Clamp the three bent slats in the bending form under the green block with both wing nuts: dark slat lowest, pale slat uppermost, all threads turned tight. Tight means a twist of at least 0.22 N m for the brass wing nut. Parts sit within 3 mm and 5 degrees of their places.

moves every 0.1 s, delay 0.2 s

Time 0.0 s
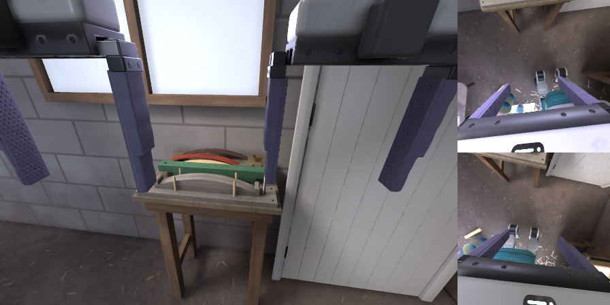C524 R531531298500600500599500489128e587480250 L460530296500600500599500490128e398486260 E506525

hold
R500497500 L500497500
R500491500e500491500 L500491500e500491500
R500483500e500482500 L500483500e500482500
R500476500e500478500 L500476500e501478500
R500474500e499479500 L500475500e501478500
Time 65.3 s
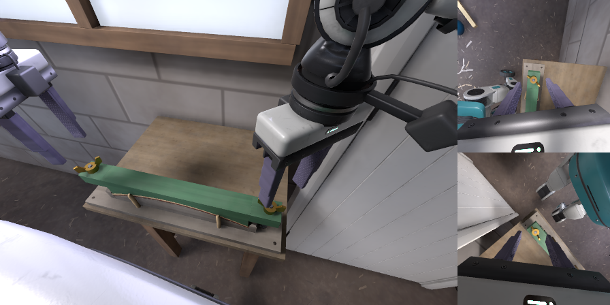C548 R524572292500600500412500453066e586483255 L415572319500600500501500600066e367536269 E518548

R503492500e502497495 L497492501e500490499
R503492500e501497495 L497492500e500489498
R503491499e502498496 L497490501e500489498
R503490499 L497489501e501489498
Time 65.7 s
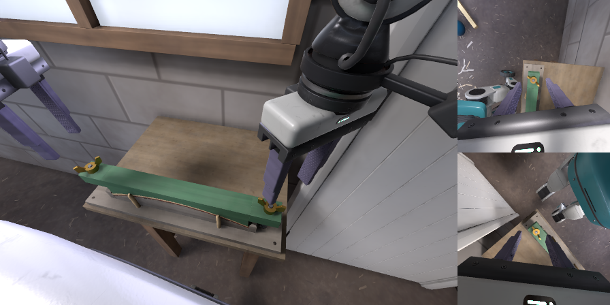C548 R525569292500600500412500453066e587482253 L414569319500600500501500600066e368534269 E518548

R503490499 L497489501e501490498
R502494499 L497493501e501493498
R501498500 Le501495499
L500500500
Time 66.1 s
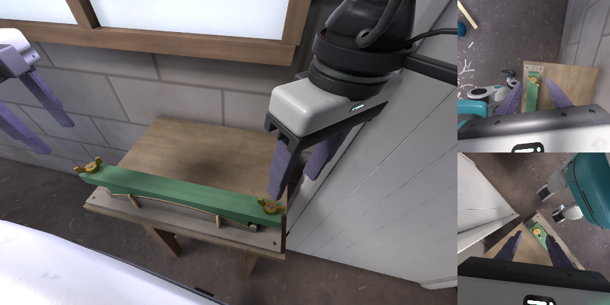C548 R527564291500600500412500453066e588481251 L412564319500600500501500600066e367530269 E518548

hold
hold
hold
hold
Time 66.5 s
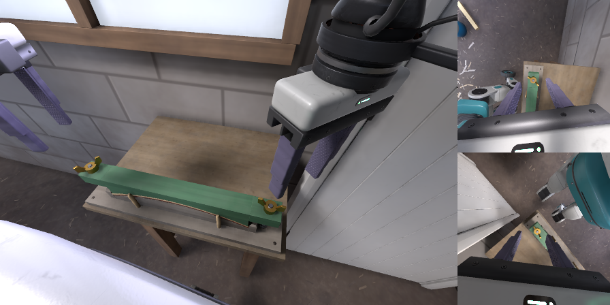C548 R527563291500600500412500453066e588481251 L412563319500600500501500600066e367528268 E518548

hold
hold
hold
hold
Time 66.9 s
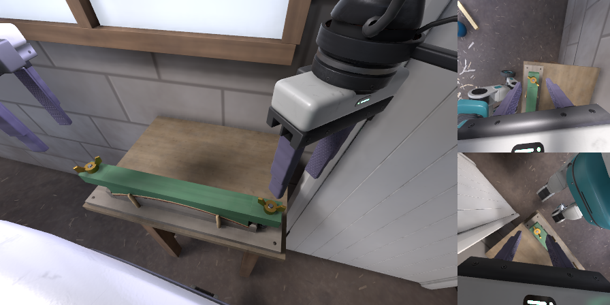C548 R527563291500600500412500453066e588481251 L412563319500600500501500600066e367528268 E518548

hold
hold
hold
hold
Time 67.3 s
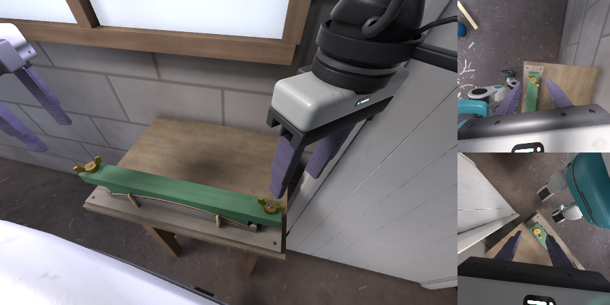C548 R527563291500600500412500453066e588481251 L412563319500600500501500600066e367528268 E518548

done
